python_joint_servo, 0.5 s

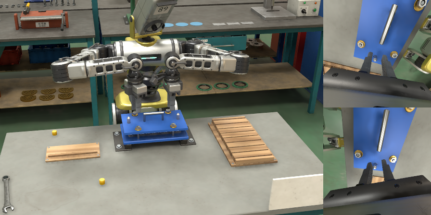R joints 97 33 -84 125 100 -94 -22, 319 -82 158, 1 0 -100, 92 40 1, 26. L joints 96 31 -83 123 99 -96 9, 318 69 158, 0 0 -100, -100 -9 0, 26. Torso joints 402. Base. Camera 1961 -243 1002, -88 14 -45, 16 99 1
right.servo_j([1.699, 0.584, -1.472, 2.173, 1.750, -1.646, -0.384])
right.gripper.move(0.026)
left.servo_j([1.674, 0.533, -1.449, 2.150, 1.736, -1.667, 0.154])
left.gripper.move(0.026)
torso.move(0.402)
base.move(0.000, 0.000, 0.000)

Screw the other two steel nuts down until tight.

right.servo_j([1.631, 0.570, -1.398, 2.324, 1.748, -1.682, -1.238])
left.servo_j([1.726, 0.525, -1.488, 2.301, 1.777, -1.600, 1.332])
torso.move(0.403)
